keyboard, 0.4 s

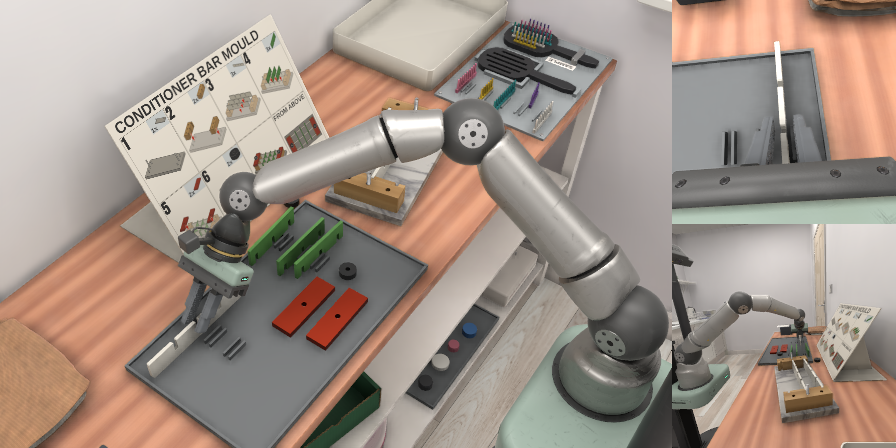R -231 1016 750, -38 78 -50, -80 0 60, 20. Camera 1062, 0 72 69, 100 0 0

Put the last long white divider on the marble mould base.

> f2 s1
